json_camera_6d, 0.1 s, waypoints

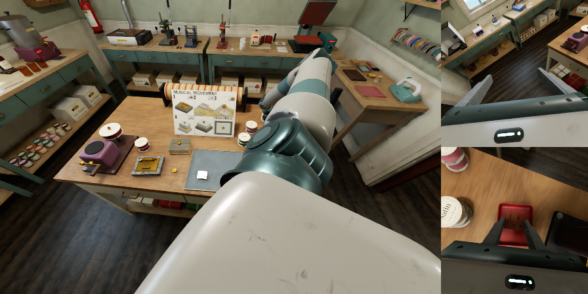R 372 -116 1016, 44 53 73, 10 78 -62, 53. L -569 386 -39, -72 7 70, 56 -53 63, 128. Base. Head -59 51. Camera 769, 0 -63 -78
{"right": {"position": [0.372, -0.116, 1.016], "rotation": [0.891, -0.350, -0.289, 0.102, 0.775, -0.623], "gripper": 0.053}, "left": {"position": [-0.569, 0.386, -0.039], "rotation": [-0.414, -0.843, -0.343, 0.563, -0.534, 0.631], "gripper": 0.128}, "base": [0.000, 0.000, 0.000], "head": [-1.033, 0.892]}

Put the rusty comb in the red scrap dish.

{"right": {"position": [0.371, -0.104, 1.027], "rotation": [0.893, -0.353, -0.281, 0.111, 0.776, -0.621], "gripper": 0.042}, "left": {"position": [-0.569, 0.387, -0.040], "rotation": [-0.414, -0.843, -0.344, 0.562, -0.534, 0.631], "gripper": 0.128}, "base": [0.000, 0.000, 0.000], "head": [-1.031, 0.893]}
